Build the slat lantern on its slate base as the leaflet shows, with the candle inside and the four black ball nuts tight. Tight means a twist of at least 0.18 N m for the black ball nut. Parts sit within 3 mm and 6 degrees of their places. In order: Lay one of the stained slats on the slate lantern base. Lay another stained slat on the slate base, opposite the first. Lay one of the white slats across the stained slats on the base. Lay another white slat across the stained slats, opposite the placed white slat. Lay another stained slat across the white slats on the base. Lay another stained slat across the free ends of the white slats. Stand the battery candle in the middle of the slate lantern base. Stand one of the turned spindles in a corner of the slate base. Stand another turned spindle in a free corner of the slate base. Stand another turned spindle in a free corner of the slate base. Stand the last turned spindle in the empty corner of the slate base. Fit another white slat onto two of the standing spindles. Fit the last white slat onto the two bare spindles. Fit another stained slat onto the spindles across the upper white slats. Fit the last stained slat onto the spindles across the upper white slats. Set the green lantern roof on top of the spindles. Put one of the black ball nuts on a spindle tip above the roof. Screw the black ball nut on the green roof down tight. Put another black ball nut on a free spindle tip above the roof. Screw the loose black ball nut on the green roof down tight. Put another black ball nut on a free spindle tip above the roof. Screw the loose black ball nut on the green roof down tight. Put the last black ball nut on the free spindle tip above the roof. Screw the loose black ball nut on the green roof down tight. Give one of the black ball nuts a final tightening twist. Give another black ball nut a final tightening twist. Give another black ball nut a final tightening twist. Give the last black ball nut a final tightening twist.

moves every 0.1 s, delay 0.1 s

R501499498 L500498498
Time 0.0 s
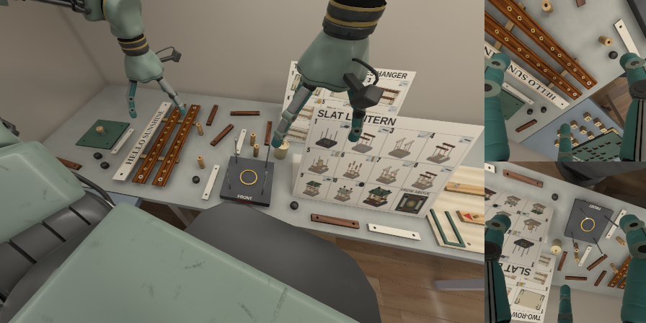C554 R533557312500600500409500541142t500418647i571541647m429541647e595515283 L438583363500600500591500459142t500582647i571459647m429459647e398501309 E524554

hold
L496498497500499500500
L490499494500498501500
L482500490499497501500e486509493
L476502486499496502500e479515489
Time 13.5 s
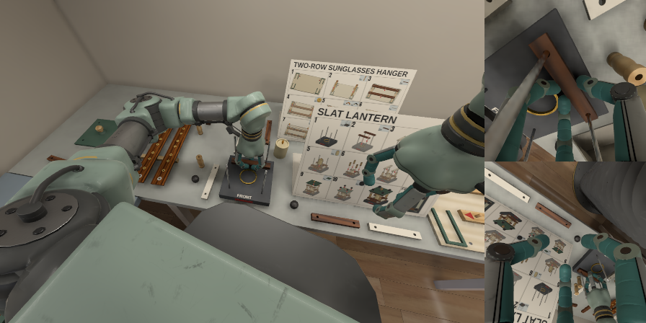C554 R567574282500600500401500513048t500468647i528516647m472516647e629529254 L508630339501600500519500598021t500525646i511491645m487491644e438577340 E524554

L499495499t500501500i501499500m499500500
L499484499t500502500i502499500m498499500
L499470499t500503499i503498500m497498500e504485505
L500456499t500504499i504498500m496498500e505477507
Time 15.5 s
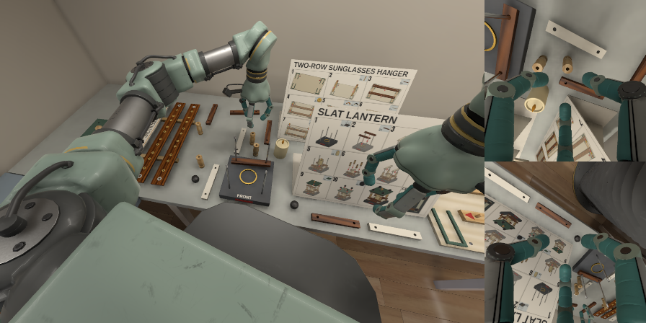C554 R567574282500600500401500513048t500468647i528516647m472516647e629529254 L515610376500600498423501564051t500534646i529483646m472484646e455561345 E524554

L541543533502462500500e570516490
L534534525502469500500e565511488
L526525516501478500500e555505487
L515513508501487500500e537501490
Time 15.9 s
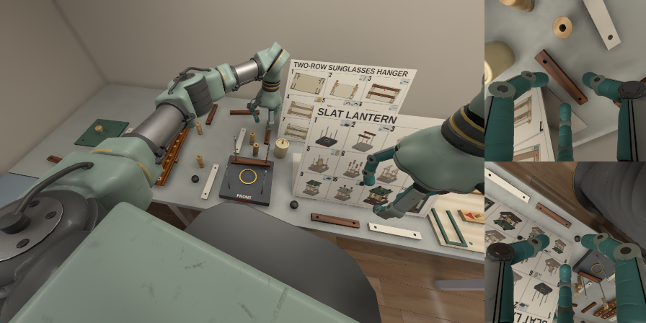C554 R567574282500600500401500513048t500468647i528516647m472516647e629529254 L526623387500600499404500529051t500534646i529483646m472484646e471564342 E524554

Le519500494
L501500500
hold
hold
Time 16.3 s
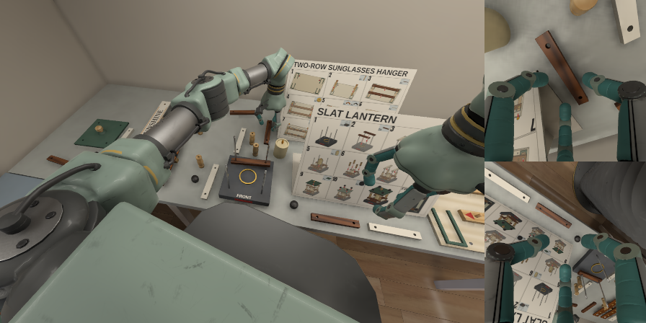C554 R567574282500600500401500513048t500468647i528516647m472516647e629529254 L530627389500600499402500518051t500534646i529483646m472484646e479564340 E524554

L500508497501501499500t500497500i498501500m501501500
L501517496i496502499m504502499
L501523496i498501500m501501500
L500522497t500498499i497502499m504502499
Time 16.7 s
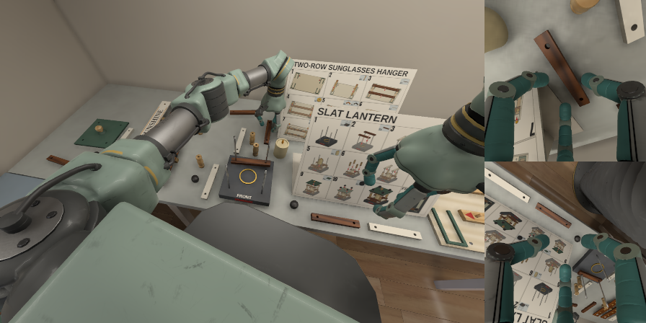C554 R567573282500600500401500513048t500468647i528516647m472516647e629529254 L531631389501600500402500519046t500531646i527484646m473485646e480567340 E524554

L499518497t500500501i501500501m499499501
L499513498e512504493
Lt500501501
hold
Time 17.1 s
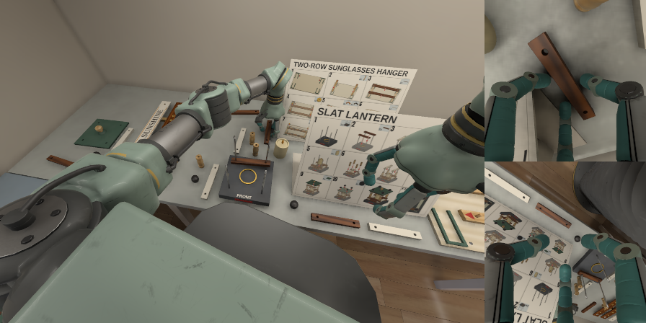C554 R567574282500600500401500513048t500468647i528516647m472516647e629529254 L531637389501600500402501519045t500531647i527485646m474485647e481570339 E524554

hold
hold
hold
Lt500495500i496502500m504503500
L499500498500500501500t500494500m505503500
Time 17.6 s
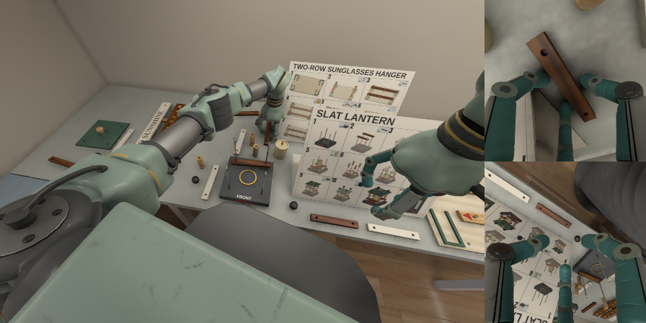C554 R567575282500600500401500513048t500468647i528516647m472516647e629530254 L531639389501600500402500519046t500531647i527485647m473484647e482571338 E524554

Li495503500
Lt500494500i495503500m505503500
Lt500494500m505503500
Lt500494500i495503500m505503500
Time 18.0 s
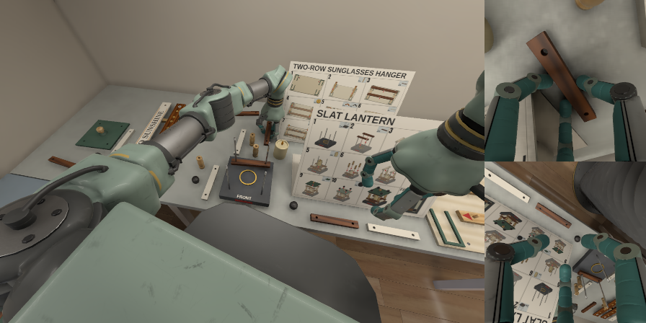C554 R567575282500600500401500513048t500468647i528516647m472516647e629530254 L531639389500600500402500519034t500524647i522487647m478488647e483570338 E524554

Lt500500499i495503500m501500500
L498500498t500500499i495503499
Li495504499
Lt500495499i498502499m504503499
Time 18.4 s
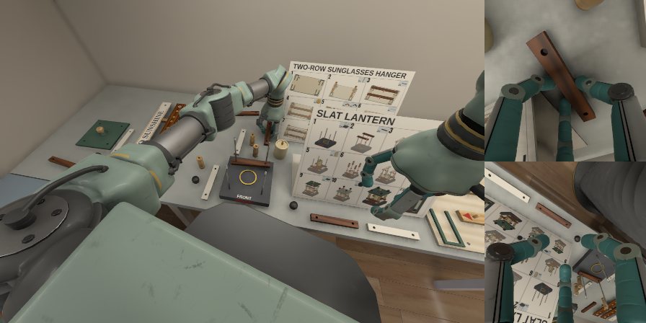C554 R567575282500600500401500513048t500468647i528516647m472516647e629530254 L531639389500600500402500519030t500524647i518489647m480488647e483570338 E524554

Lt500491498i495504498m508506497
L498497498t500491497
L497483497500503499500i495504497
L494466497500507499500i497505497m502505498
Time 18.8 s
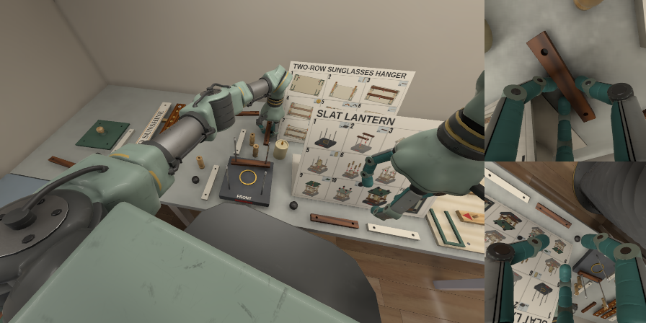C554 R567575282500600500401500513048t500468647i528516647m472516647e629530254 L531639389499600500402499519024t500523647i515489646m485489646e482570338 E524554

L481448496500518499500i498506498m500505499
L467442493500530500500i497504498m503504498
L454446491500541500500
L448454489500546500500
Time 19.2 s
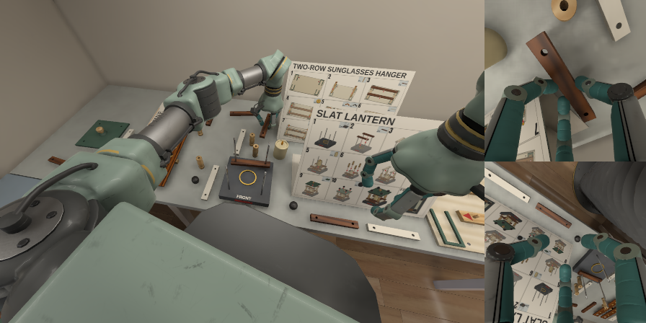C554 R567575282500600500401500513048t500468647i528516647m472516647e629530254 L526625388500600501407500537023t500523647i514489645m486489645e471563343 E524554

L444464489499548500500
L444469489499548500500
L444474489499549501500i499505499m501505499
L445476489500549501500
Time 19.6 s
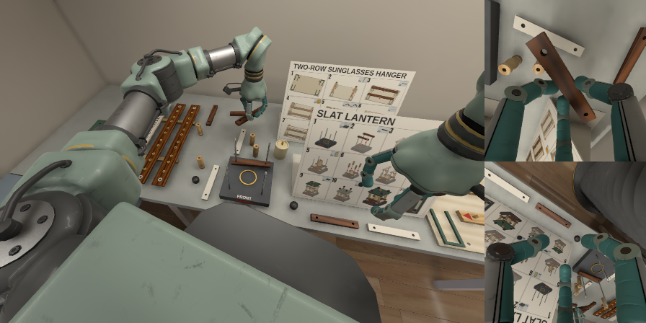C554 R567575282500600500401500513048t500468647i528516647m472516647e629530254 L506610385501600501447500585022t500523647i513489645m487489645e444552345 E524554

L448478488500548500500
L451478486500548500500
L457478484499548500500
L462478482500548501500
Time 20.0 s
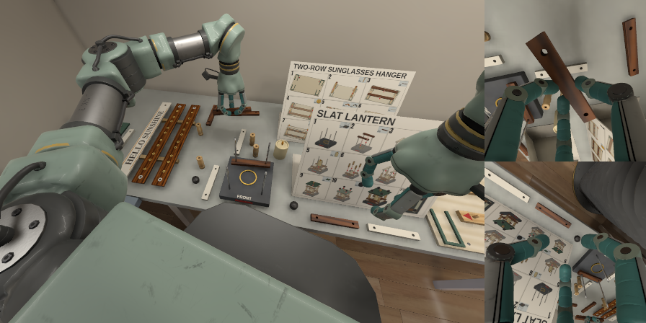C554 R567575282500600500401500513048t500468647i528516647m472516647e629530254 L488603381501600501502499600021t500523647i513489645m487489645e426545341 E524554

L469479480500548501500
L474479478500549501500
L480479476500549500500
L485478474499548500500
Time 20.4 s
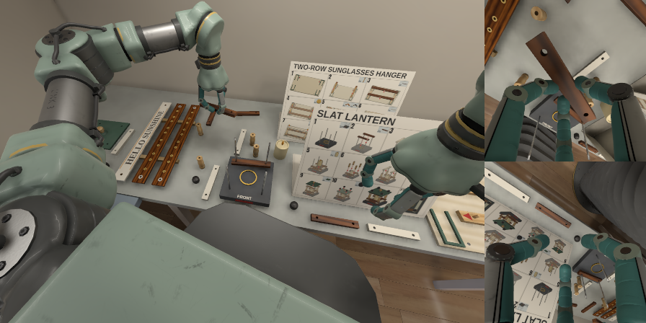C554 R567575282500600500401500513048t500468647i528516647m472516647e630530254 L477596374500600501557499582021t500523647i513489645m487490645e415539337 E524554

L491478472500548500500
L497478469500548501500
L503478467500548500500
L508478464500548500500
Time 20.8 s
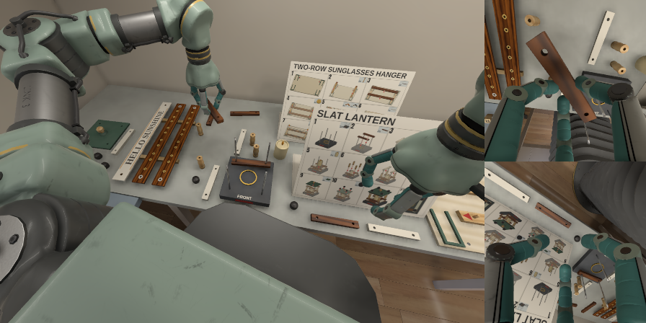C554 R567575282500600500401500513048t500468647i528516647m472516647e630530254 L474589365501600501593499537022t500523647i513489645m487489645e410534334 E524554

L514478463500548500500
L520478460500548500500
L526478458500548501500
L530479456500548501500
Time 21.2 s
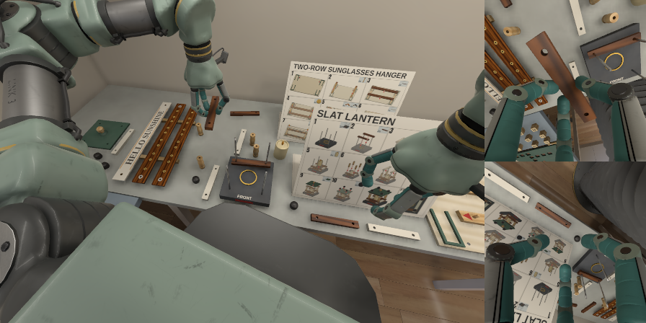C554 R567575282500600500401500513048t500468647i528516647m472516647e630530254 L479581352501600500598499480022t500523647i513489645m487489645e412528333 E524554

L532481456500548500500
L532484456499548500500
L532489458499548500500
L531494459500548500500
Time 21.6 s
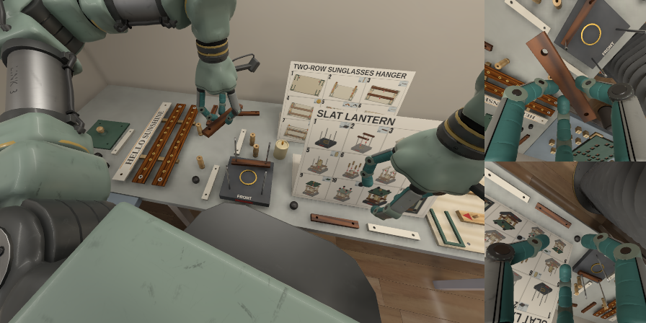C554 R567575282500600500401500513048t500468647i528516647m472516647e629530254 L489576339500600501575500434022t500523647i513489645m487489645e418523335 E524554

L529503462500548500500
L526513464500548500500
L522528470499546500500
L517539476499541500500
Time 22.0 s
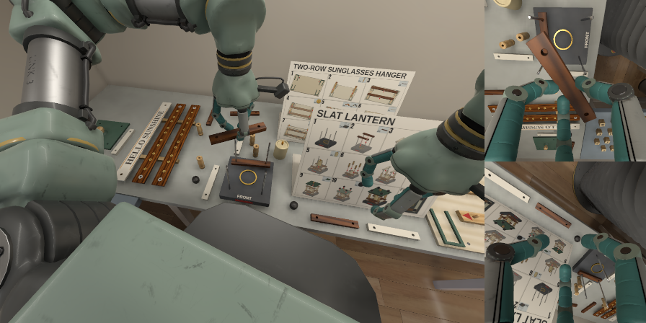C554 R567575282500600500401500513048t500468647i528516647m472516647e629530254 L500578324500600501519501402022t500523647i513489645m487489645e433521339 E524554

L511541485499531499500
L505535492500521499500
L501521497500511499500
hold
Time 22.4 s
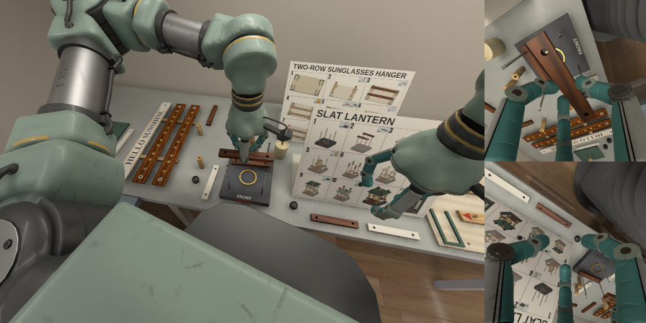C554 R567575282500600500401500513048t500468647i528516647m472516647e629530254 L504591319500600500483500401022t500523647i513489645m487489645e437527342 E524554

hold
hold
hold
L500502494499499500500
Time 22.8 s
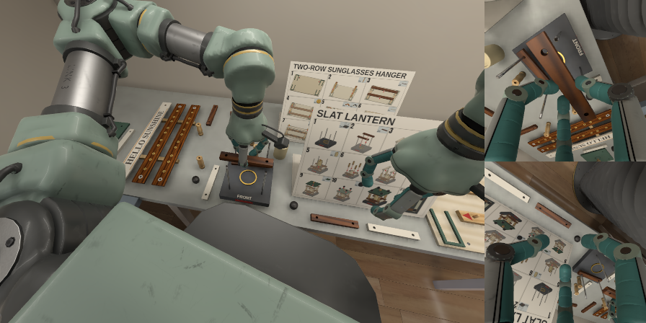C554 R567575282500600500401500513048t500468647i528516647m472516647e629530254 L504592319500600500481500402022t500523647i513489645m487489645e437528342 E524554

L499506489498500500500
L499508488498500500500
L499508491
L500506495
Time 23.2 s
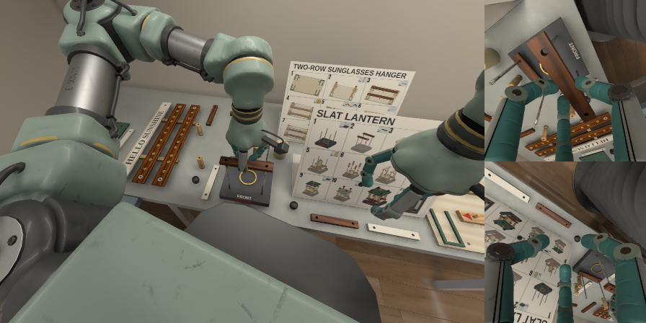C554 R567575282500600500401500513048t500468647i528516647m472516647e629530254 L504595316500600498481498402022t500523647i513489645m487489645e438530343 E524554

L500505498
L500504499
L500506499
L499512499
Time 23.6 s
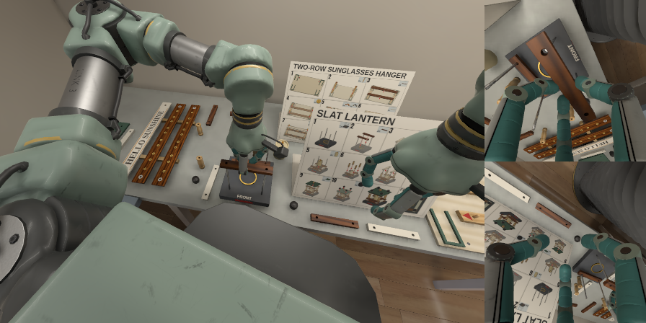C554 R567575282500600500401500513048t500468647i528516647m472516647e629530254 L504597316500600498481498402022t500523647i513489645m487489645e439531343 E524554

L499521499
L499533499
L499542499
L499547499
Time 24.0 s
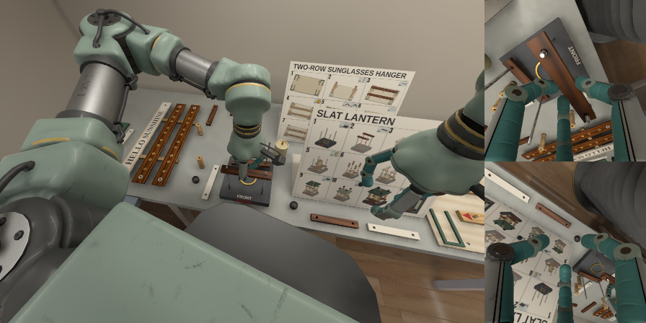C554 R567575282500600500401500513048t500468647i528516647m472516647e629530254 L504605316500600498481498402022t500523647i513489645m487489645e439535344 E524554

L499548499500500500500
L499547499
L500545499
L499536499
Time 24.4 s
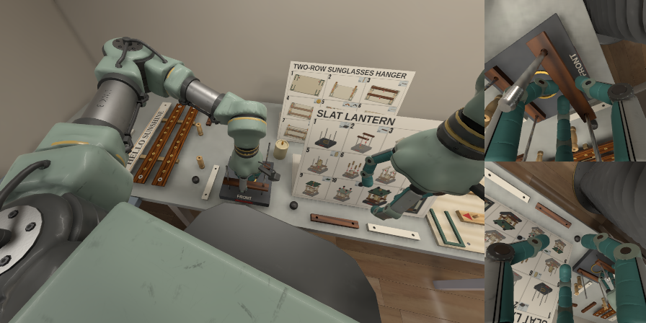C554 R567575282500600500401500513048t500468647i528516647m472516647e629530254 L504625316500600497481497402022t500523647i513489645m487489645e441549345 E524554

L500526498
L499514499
hold
hold
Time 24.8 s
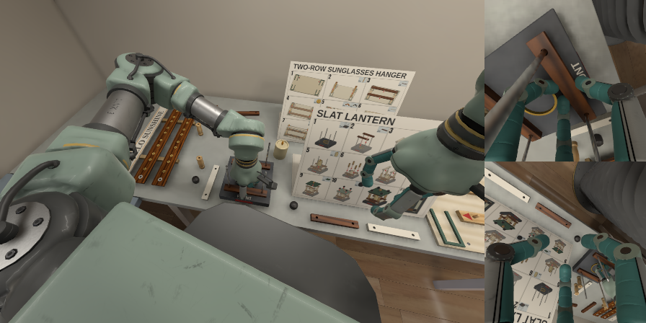C554 R567575282500600500401500513048t500468647i528516647m472516647e629530254 L504632316500600497481497402022t500523647i513489645m487489645e442554345 E524554

hold
L500498499t500494498i499503499m501503499
L500495499t500498500i500501500m500501500
L500483499501500500500t500501500i501500500m499500500
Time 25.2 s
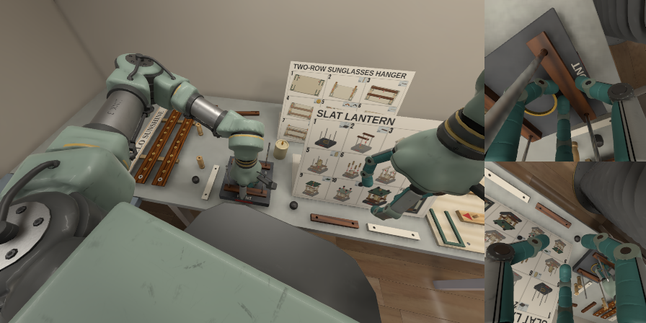C554 R567575282500600500401500513048t500468647i528516647m472516647e629530254 L504631316500600498481498402022t500523647i513489645m487489645e442554345 E524554

L500469499502500500500t500502500i502499500m498499500
L500455499502500500500t500503499i503498500m497498500
L499448498t500504499i504498500m496498500
L499445499t500509499i512495501m488495501
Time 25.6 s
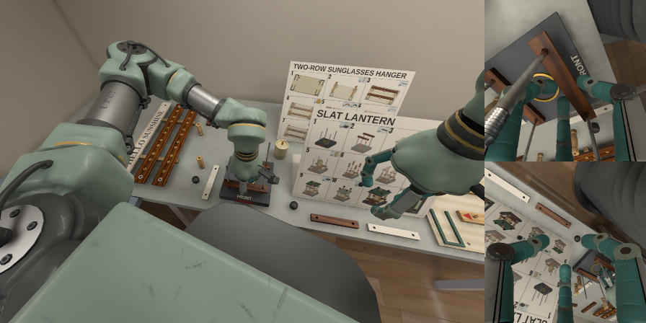C554 R567575282500600500401500513048t500468647i528516647m472516647e629530254 L504619316500600500481500402029t500527647i515488645m484488645e441545345 E524554

L499444499t500507499i512496501m488496501
L499443499t500504500i511497501
L497443500500498500500m494498501e492467493
L482446507500493500500i503499501e474472489
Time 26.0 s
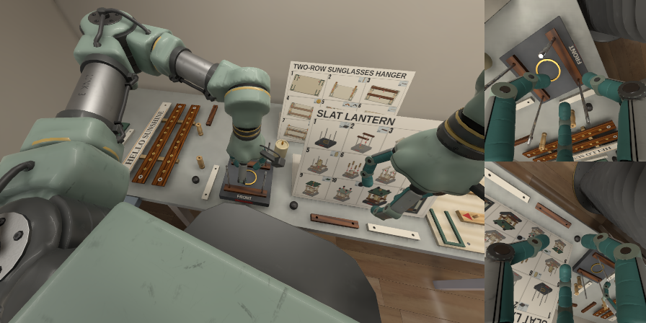C554 R567575282500600500401500513048t500468647i528516647m472516647e629530254 L503599316500600500481500402049t500533646i527484646m473484646e439532343 E524554

L464454515500486501500
L445471524500481500500
L435490529500477500500
L430507531500476500500
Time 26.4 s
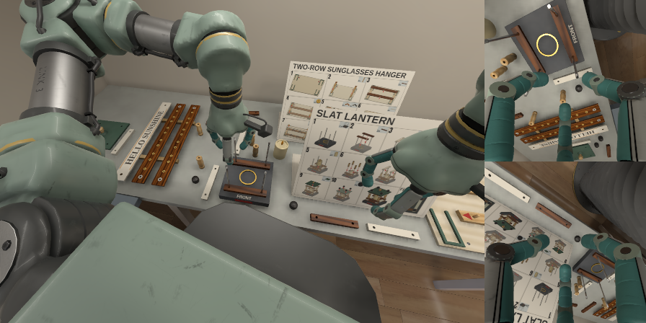C554 R567575282500600500401500513048t500468647i528516647m472516647e629530254 L488587324501600500501500400051t500533647i529483647m471483647e418528336 E524554

L429516531500476501500
L431521530500477501500
L432523530500477501500
L432524530501477501500
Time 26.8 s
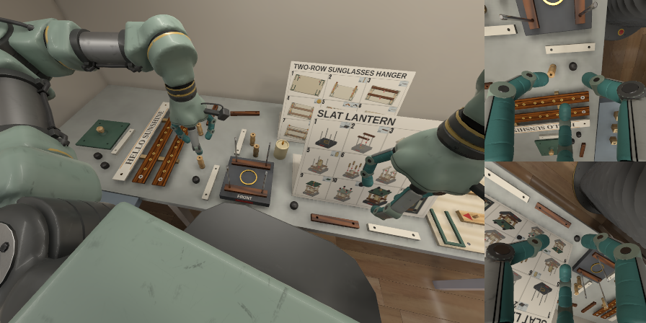C554 R567575282500600500401500513048t500468647i528516647m472516647e630530254 L464594335501600499529499404051t500533647i529483647m471483647e394536323 E524554

L432525530501477501500
L432525530501477501500
L432525530500477501500
L432524530500477501500
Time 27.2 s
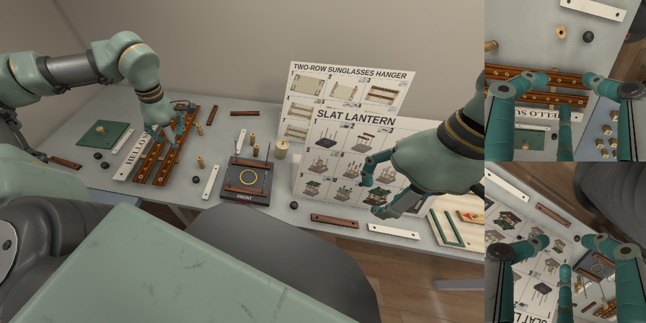C554 R567575282500600500401500513048t500468647i528516647m472516647e630530254 L440603346501600499555499416051t500533647i529483647m471483647e380545309 E524554

L432524530500477501500
L433524530501477501500
L433524530501477501500
L432524530501477501500
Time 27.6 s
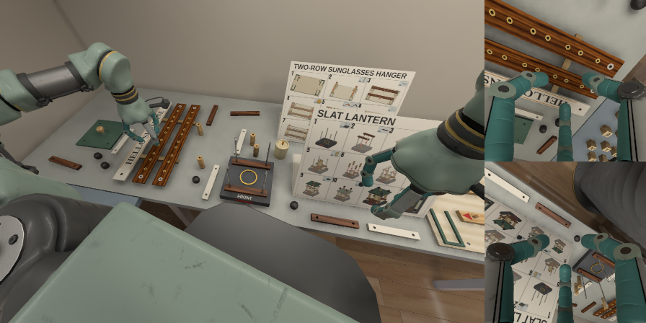C554 R567575282500600500401500513048t500468647i528516647m472516647e630530254 L416612357501600499576499435051t500533647i529483647m471483647e374549300 E524554

L432524531501477501500
L432524531501477501500
L434523531501478501500
L436522529501479501500
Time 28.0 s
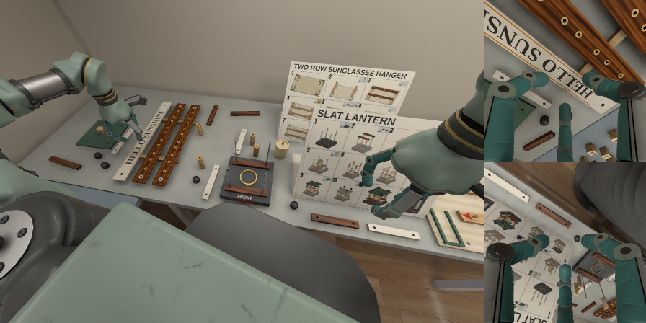C554 R567575282500600500401500513048t500468647i528516647m472516647e630530254 L392622368501600499591499458051t500533647i529483647m471483647e375550301 E524554

L441520527501480501500e516500525
Re500499500 L452516522501483501500e518500526
L466511517501488501500
L481505510502493501500
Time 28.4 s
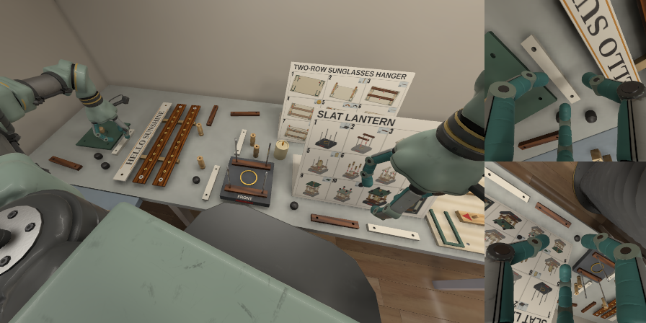C554 R567575282500600500401500513048t500468647i528516647m472516647e630530254 L374629376500600499598499479051t500533647i529483647m471483647e380550308 E524554

hold
hold
hold
hold
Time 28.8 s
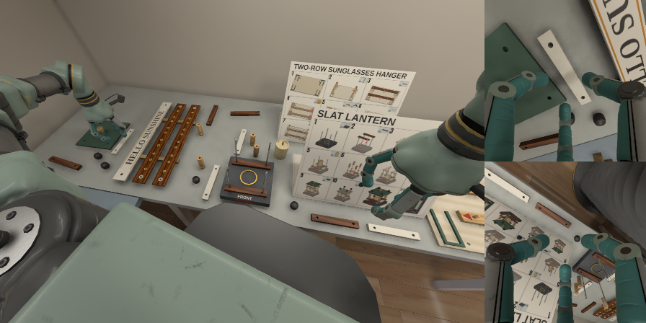C554 R567575282500600500401500513048t500468647i528516647m472516647e630530254 L372629377500600500598500481051t500533647i529483647m471483647e381550310 E524554

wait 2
L502498499
hold
L502498498
hold
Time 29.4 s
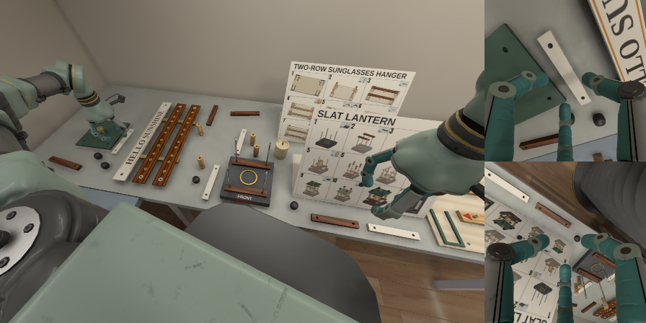C554 R567575282500600500401500513048t500468647i528516647m472516647e630530254 L372629377500600500598500481051t500533647i529483647m471483647e381550310 E524554

hold
hold
L501506499499500499500i499501500m500501500
L501515499t500496499i495503499m505503499
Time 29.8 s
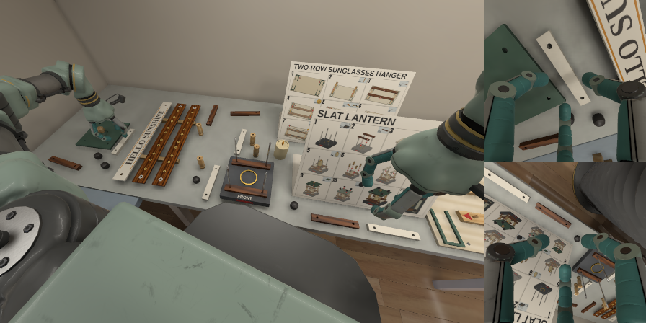C554 R567575282500600500401500513048t500468647i528516647m472516647e630530254 L372630377500600500598500481051t500533647i529483647m471483647e381551310 E524554

L501521499t500498500i498501500m502501500
L501520499t500496499i496503499m504502499
L500516498t500500501i501500500m499500500
L500511498
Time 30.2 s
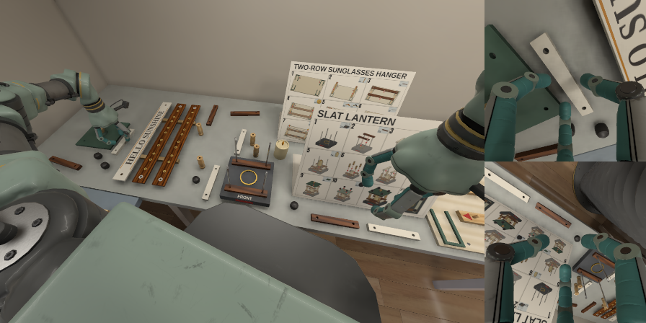C554 R567575282500600500401500513048t500468647i528516647m472516647e630530254 L372637377501600499598499481043t500530646i525486646m475485646e383553312 E524554

hold
L501501499
hold
hold
hold
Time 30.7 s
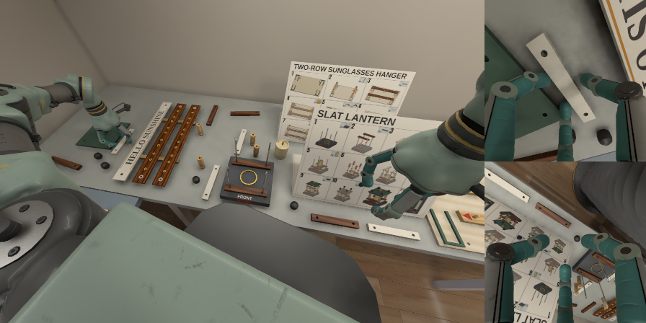C554 R567575282500600500401500513048t500468647i528516647m472516647e630530254 L372639377501600499598499481046t500531647i527485646m473485646e384554313 E524554

hold
hold
hold
L500497498
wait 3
L501499499t500494499i497502500m503501500
L502499499501500501500i496502500
Lt500494499m503502500
Lt500495500i496502500m503502500
